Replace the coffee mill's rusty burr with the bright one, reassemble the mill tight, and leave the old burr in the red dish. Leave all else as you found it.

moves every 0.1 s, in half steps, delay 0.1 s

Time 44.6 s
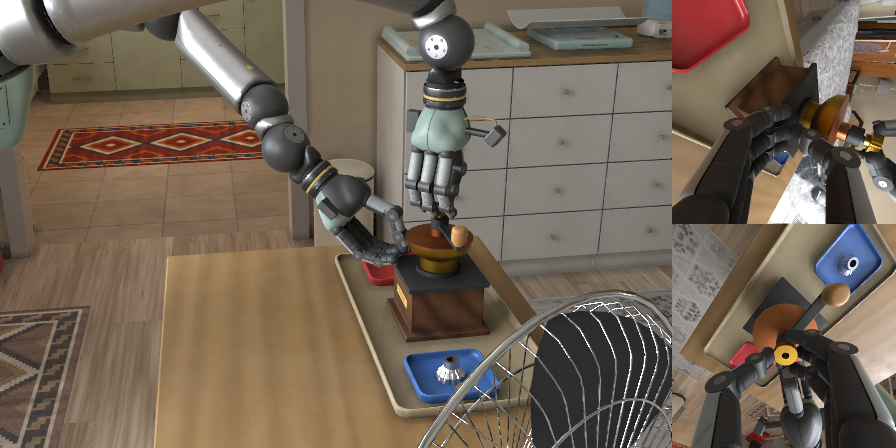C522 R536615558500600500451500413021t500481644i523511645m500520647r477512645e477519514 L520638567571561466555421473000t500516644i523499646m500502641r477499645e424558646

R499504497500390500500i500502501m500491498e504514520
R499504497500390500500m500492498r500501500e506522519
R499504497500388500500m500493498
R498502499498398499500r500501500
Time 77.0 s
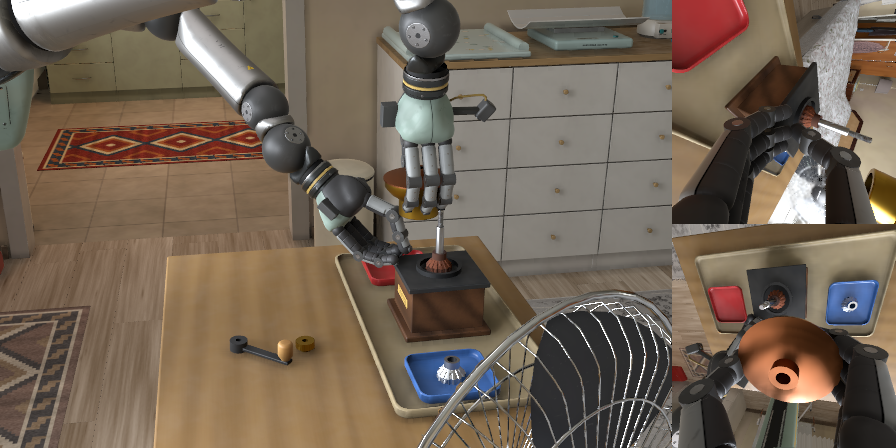C522 R525605544498598518518518403078t500449645i523537645m500544645r477536645e471517485 L520639566571561465554421473000t500516644i523499645m500502640r477499645e424558647

R442526428 L495494503
R446538435499500502500 L497482503m500489505
R445548437e473532449 L497478503t500491497i500502499m500496502r500502499
R446558440e475544454 L501482496500498500500t500485494i500506497m500505499r500506497
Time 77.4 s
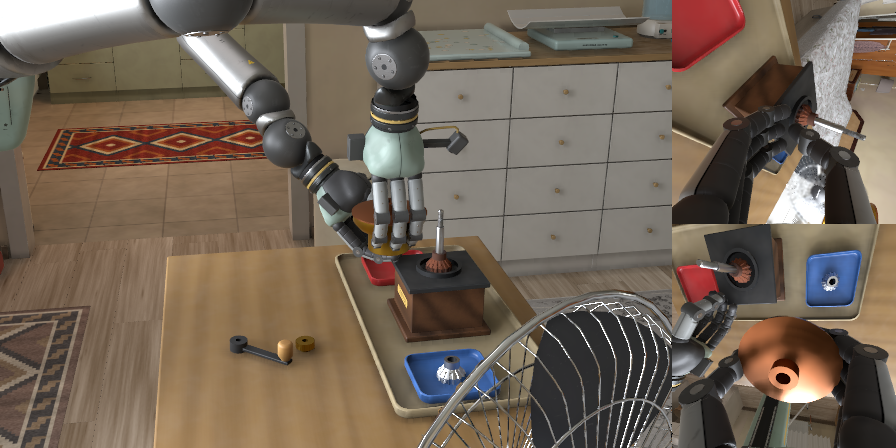C522 R514612528497598518518518403078t500449645i523537645m500544645r477536645e463523466 L521636566571561465555421472004t500514644i523498646m500492645r477498646e424556648

R450564443e478554459 L506492487500496500500t500483493i500507497m500509497r500507497
R448570440 L508504488t500509503i500496502m500493502r500496502
R451570444 L504516493500498500500t500509504m500497501
R453570446e474544472 L500520500t500506504m500499501
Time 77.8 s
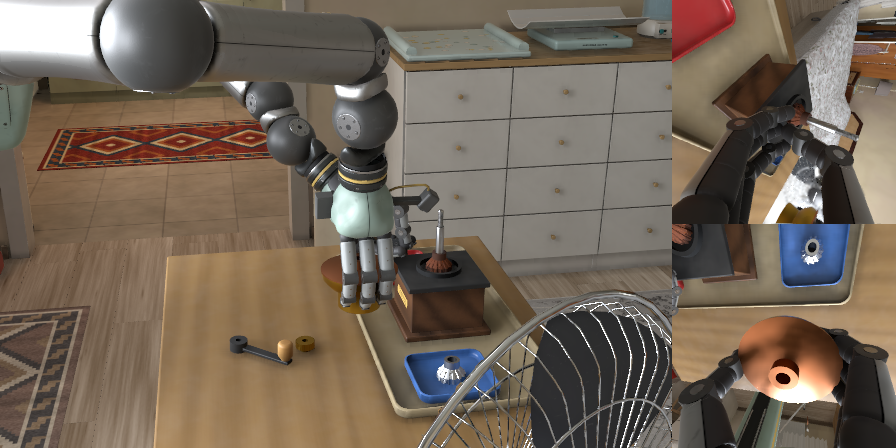C522 R504627515497598518518518403078t500449645i523537645m500544645r477536645e454533454 L523635564571562467556421473000t500508642i523501645m500491646r477501645e425556645

R455570447t500536494i500485499r500485499e474546472 L497522503t500502502m500499501
R459570452 L499528502t500499501m500498502
R470568463 L502530501t500497500m500496503
R484564478
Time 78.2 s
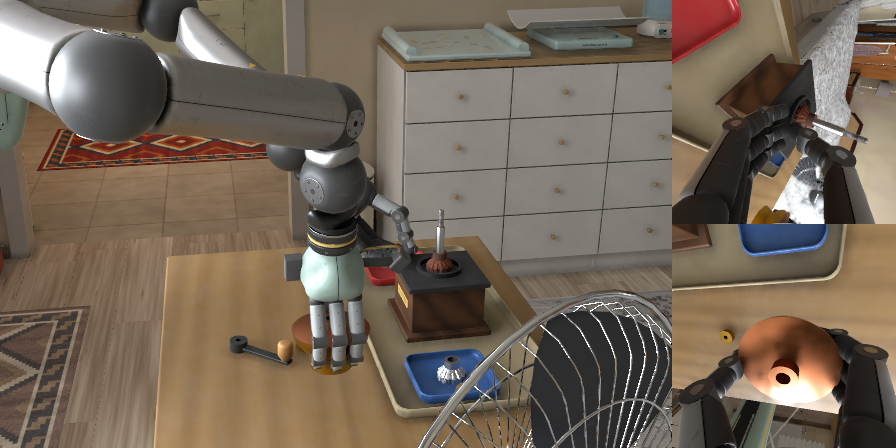C522 R495642504497598518518518403078t500449645i523538645m500544645r477536645e445542446 L522637564572562467556421474000t500514646i523497646m500500643r477496647e425558643

R498556493
R502544501 Lt500495499
R499528502t500528497i500488499m500486500r500489499 Lm500492503
R500514500t500509500i500496500m500495500r500496500
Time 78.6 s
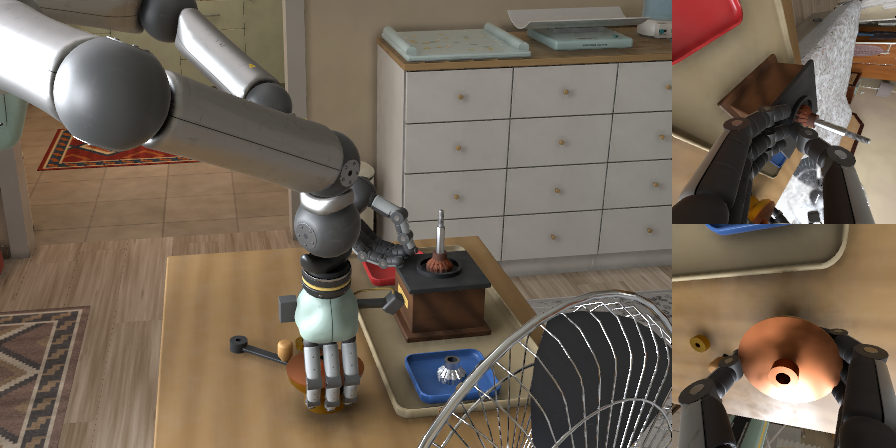C522 R493654502497598518518518403078t500448645i523538645m500544645r477536645e446544446 L522638564571562467556421474000t500514646i523498646m500501643r477497646e425558643

Rt500499500i500500501m500500501r500500501
Ri500501500m500501500r500501500 Lt500497497i500499500m500491502r500501499
Ri500501500r500501500
Rt500501501i500501500m500501500
Rt500500501i500503500m500502500r500503500 Li500499500
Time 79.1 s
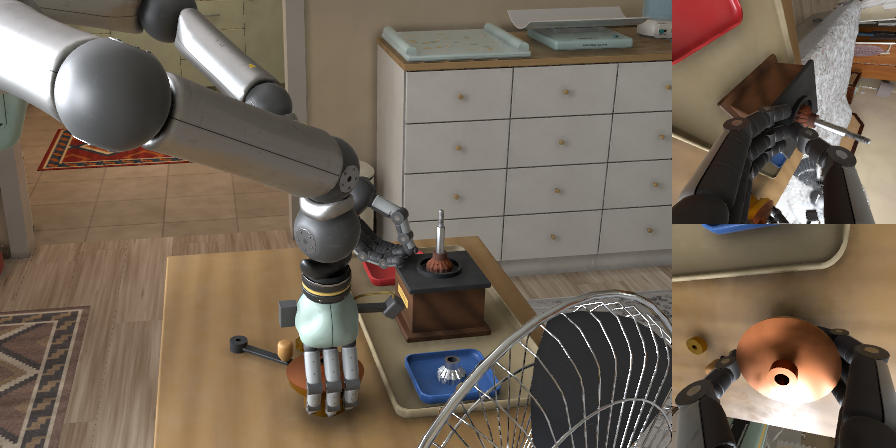C522 R494654502497598518518519403084t500444644i523540646m500547645r477538646e447545446 L522638564571562467556422473000t500515645i523499645m500502642r477498646e425558643

Rt500497500i500509500m500506500r500509500 Lm500490504
Rt500494500i500517500m500510501r500518500 Lt500497499
Rt500489500i500517501m500512501r500519501 Lm500489504
Rt500489500i500514500m500510500r500516500 Li500499501
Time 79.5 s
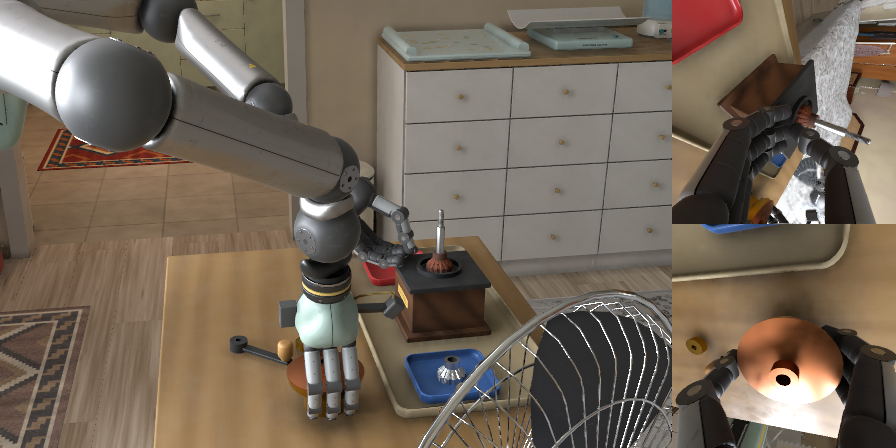C522 R494654502497598518518518403096t500441645i523551646m500554646r477550646e447545446 L522638564571562467556422473000t500515645i523499645m500502642r477498645e425558643

Rt500490500i500511500m500509500r500512500
Rt500491500i500510500m500509500r500510500
Rt500492500i500510500m500509500r500510500 Lt500498499
Rm500506500
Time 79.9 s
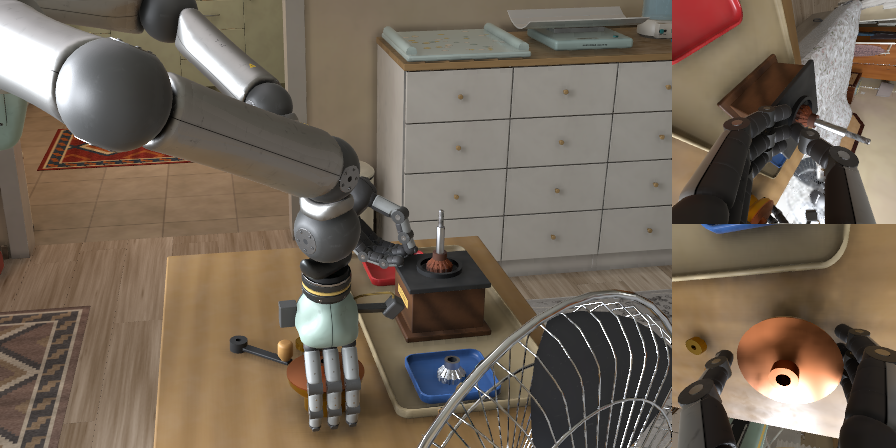C522 R493654502497598518518518403120t500428645i523566646m500567646r477566647e447545447 L522638564571562467556422473000t500515645i523499646m500502641r477498645e425558643

Rt500498500
Rt500501500 Lm500488505
Rt500502500
hold
Rt500501500
hold
Lt500498499
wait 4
R502502501
hold
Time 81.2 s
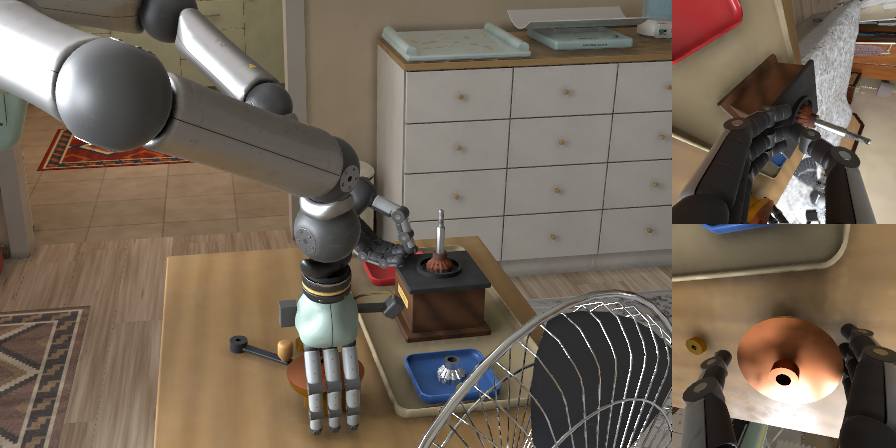C522 R494654502497598518518518403126t500428645i523571646m500571646r477571646e447545447 L522638564571562467556422473000t500516644i523499646m500502641r477498645e425558643

hold
Lt500498499
hold
Rt500498500i500502500m500502500r500502500 Lm500487504
hold
Rr500501500
Lm500487505
R498498499
R498488499
R499472502
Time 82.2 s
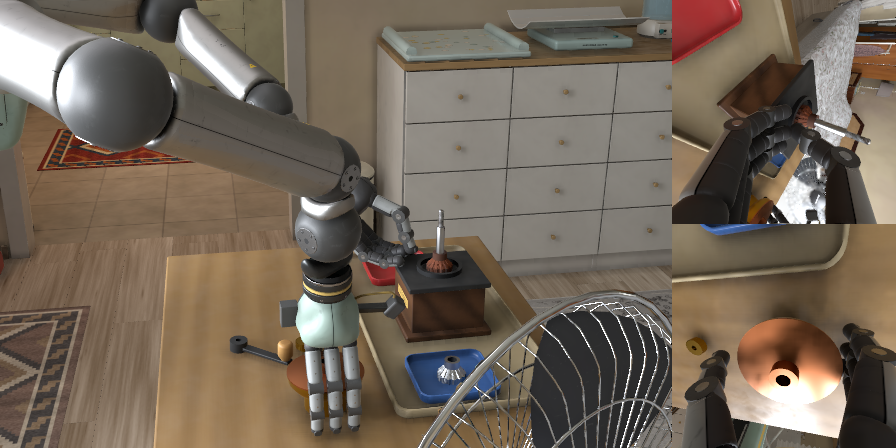C522 R494654502497598518518518403126t500425645i523573646m500573646r477573646e447545446 L522638564571562467556422473000t500516644i523499646m500502640r477498645e425558643

R499454502
R499442502
R499438502
R499448502
